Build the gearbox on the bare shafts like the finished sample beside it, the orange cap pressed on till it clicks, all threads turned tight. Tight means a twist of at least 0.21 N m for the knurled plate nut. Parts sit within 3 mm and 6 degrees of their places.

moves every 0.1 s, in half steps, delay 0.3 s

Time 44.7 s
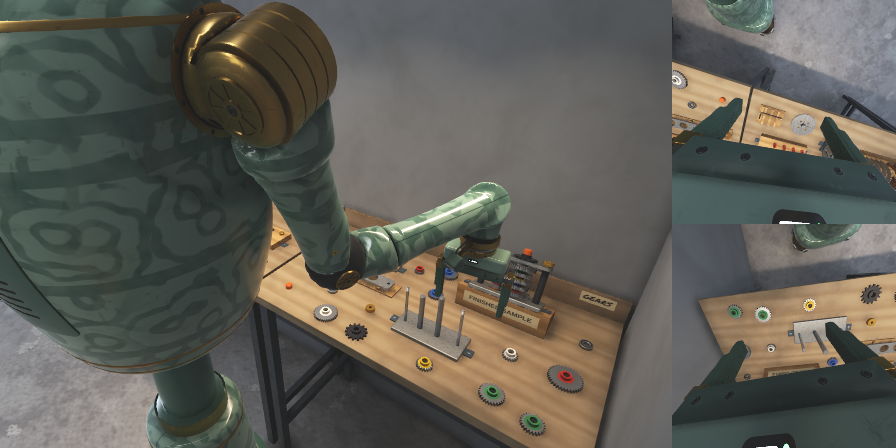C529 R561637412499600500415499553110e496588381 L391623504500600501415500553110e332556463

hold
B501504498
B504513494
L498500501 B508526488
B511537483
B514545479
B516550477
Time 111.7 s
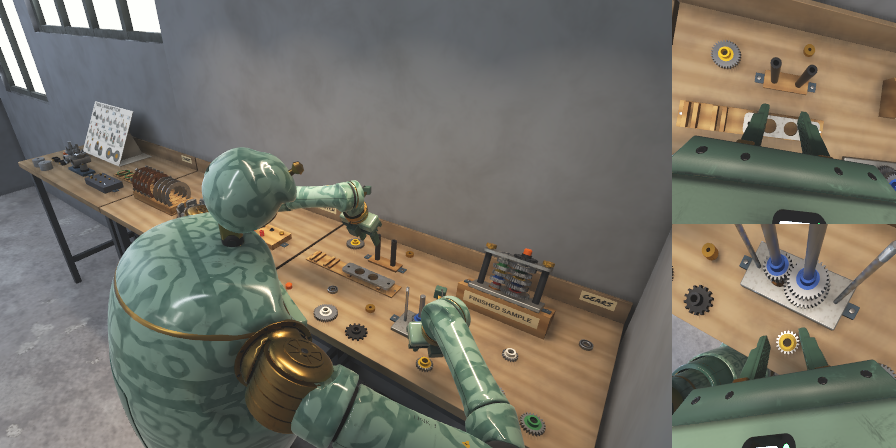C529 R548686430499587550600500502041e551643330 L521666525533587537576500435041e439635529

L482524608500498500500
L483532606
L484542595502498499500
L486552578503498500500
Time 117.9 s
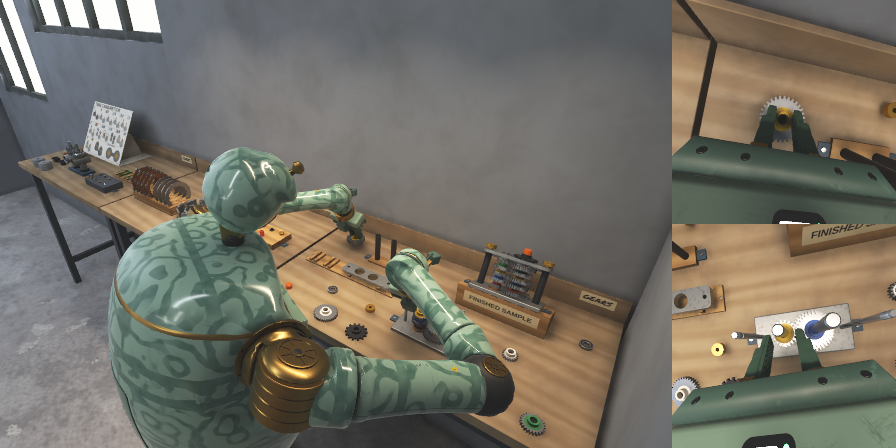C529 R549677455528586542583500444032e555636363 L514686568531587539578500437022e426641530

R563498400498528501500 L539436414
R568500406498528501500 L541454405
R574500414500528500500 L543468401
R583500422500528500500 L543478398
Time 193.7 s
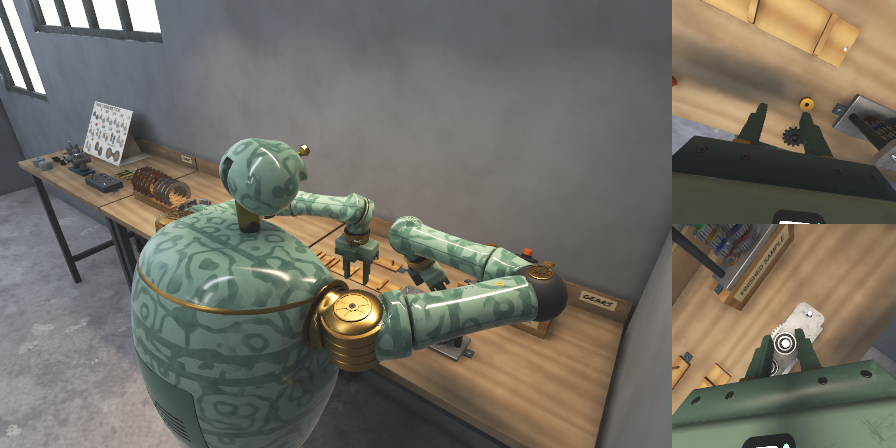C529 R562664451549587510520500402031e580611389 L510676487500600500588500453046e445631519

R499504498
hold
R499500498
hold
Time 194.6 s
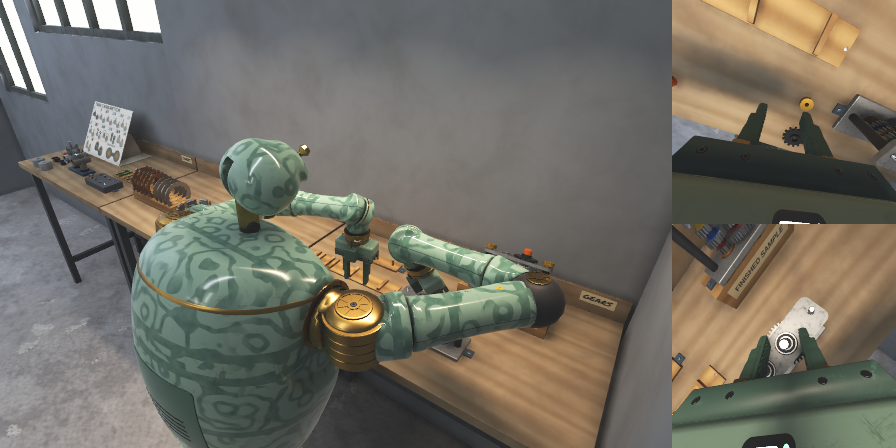C529 R562669451549587510520500402040e581615389 L510677486500600500588500453046e445631519

R519458498500472500500 L533538471
R523476497500466500500 L517534483
R526484497499462498500 L508520494
R526486497499460498500
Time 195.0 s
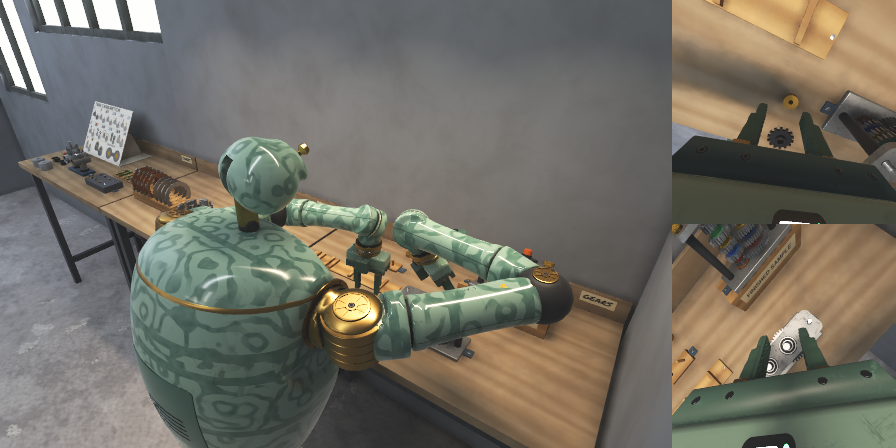C529 R564658451548587515529500404043e581610385 L518683480500600500588500453046e453636513

R526490497500462500500 L499500498
R526490497500462500500
R526490497502460499500
R526490497502460499500
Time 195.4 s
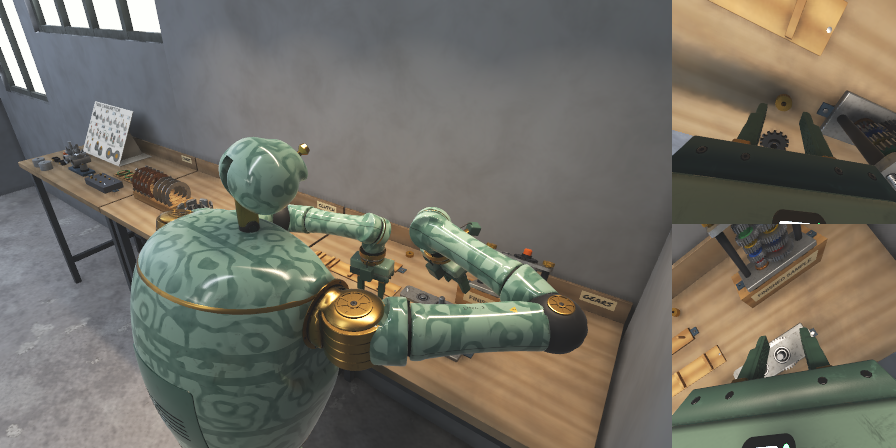C529 R569655450543587525551500414043e582615374 L520687479500600500588500453046e455639510

R525490495499462498500 L500498500
R525490495499460498500
R523490497500460500500
R525490495500462500500
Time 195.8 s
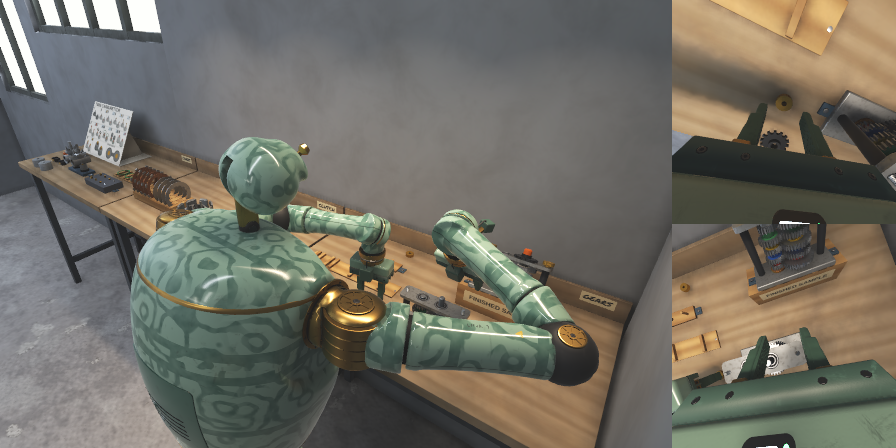C529 R575653450533587538576500434043e581619362 L519687479500600500588500453046e455639510

R523488494502462499500
R522490495500460500500
R523492494500460500500
R523494494500462500500
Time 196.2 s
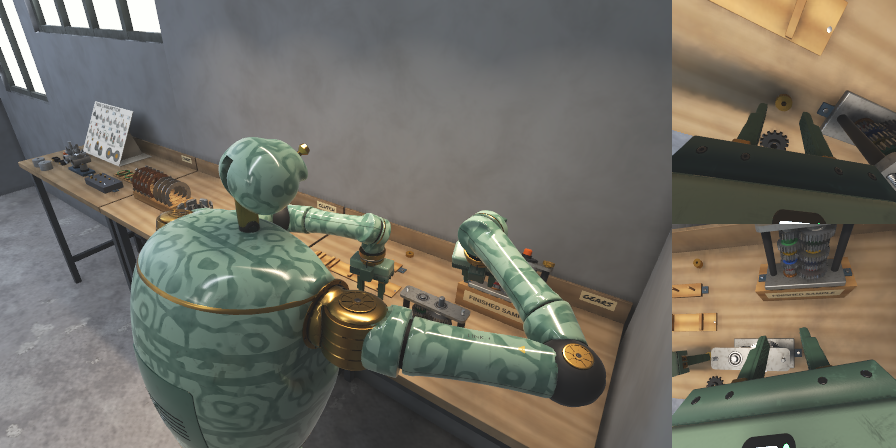C529 R580651449521587545591500458043e579619355 L520687479500600500588500453046e455639510

R522498495500464497500
R520504496500466497500
R515514496500474500500
R509520495500484500500
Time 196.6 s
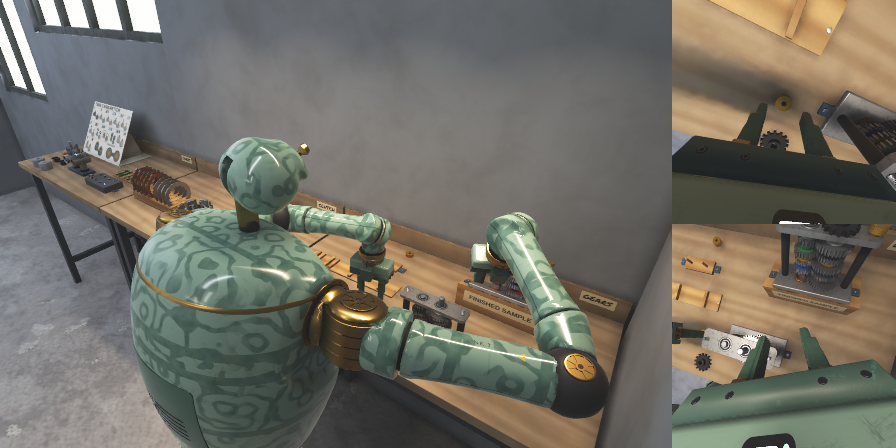C529 R586650448507587550599501485043e577620350 L520687479500600500588500453046e455639510

R505514496500492500500
hold
hold
hold
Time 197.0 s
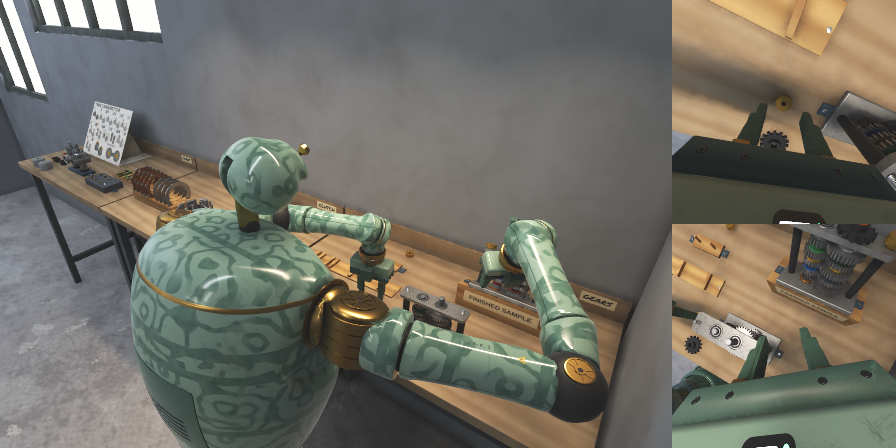C529 R588653447499586550600500502043e577621349 L520687479500600500588500453046e455639510

L499514498
L499530498
L497540500
L498542501
L500536500
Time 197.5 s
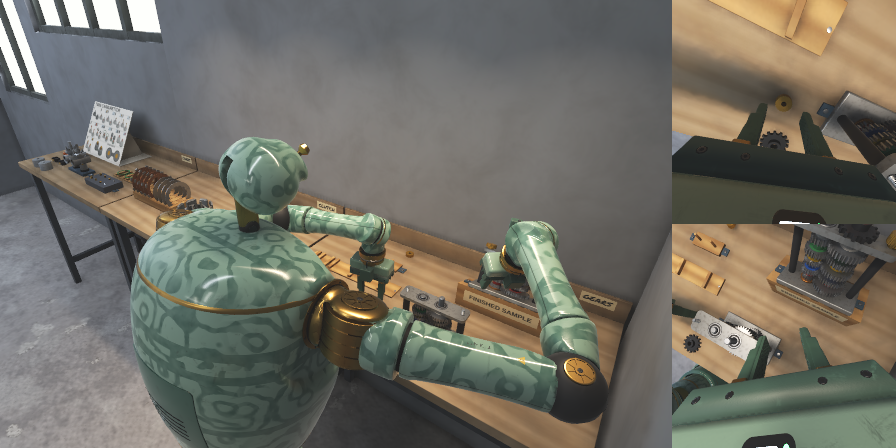C529 R589653447499586550600500502043e577621349 L520688479500600500588500453046e455640510

L499522498
L499510498
hold
hold
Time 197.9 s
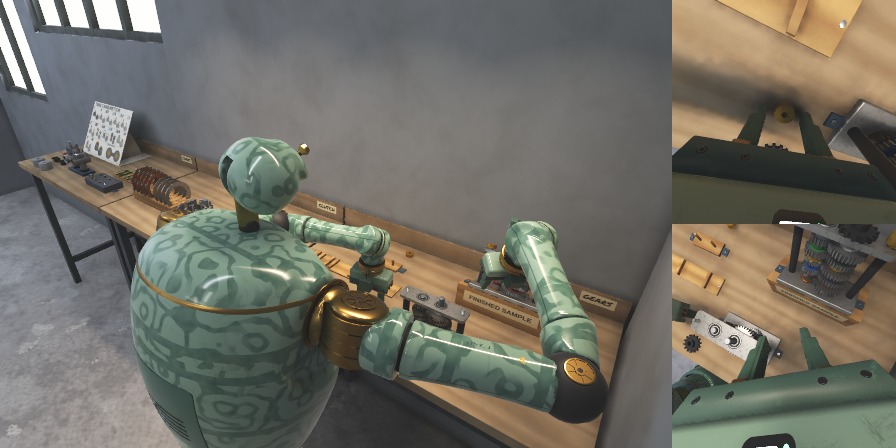C529 R589653447499586550600500502043e577621349 L519695479500600500588500453046e454646508

L500498500500500500460
L500498500500500500460
L499498498500500500460
L499498498500500500490
